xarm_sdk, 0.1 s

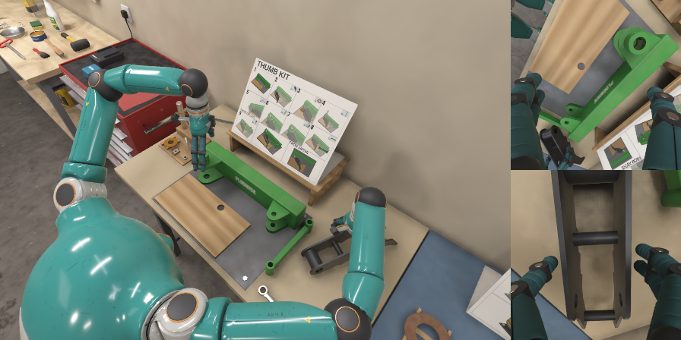R 561 -375 71, -1 1 -100, 46 89 1, 97, tips 0 -57 146, 12 57 147, -12 57 147. L 424 103 263, 0 0 -100, 83 56 0, 126, tips 0 75 145, 12 -74 147, -12 -74 147. Base. Camera 61 -446 900, 48 45 -75, 68 -73 0
right.set_servo_cartesian([560.7, -375.0, 71.2, 179.7, -0.6, 152.4])
right.set_gripper_position(654)
right.move_thumb(0.0, -57.4, 145.8)
right.move_index(11.5, 56.6, 146.8)
right.move_middle(-11.5, 56.8, 146.7)
left.set_servo_cartesian([424.1, 102.6, 262.7, 179.8, 0.1, 124.3])
left.set_gripper_position(850)
left.move_thumb(0.0, 75.1, 145.4)
left.move_index(11.5, -74.1, 146.5)
left.move_middle(-11.5, -74.1, 146.5)
base.move(0.0, 0.0, 0.0)

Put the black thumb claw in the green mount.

right.set_servo_cartesian([560.6, -374.9, 71.1, 179.7, -0.6, 152.4])
right.set_gripper_position(610)
right.move_thumb(0.0, -52.4, 145.8)
right.move_index(11.5, 52.6, 146.8)
right.move_middle(-11.5, 51.8, 146.7)
left.set_servo_cartesian([424.1, 102.7, 262.7, 179.8, 0.1, 124.3])
base.move(0.0, -0.1, 0.0)
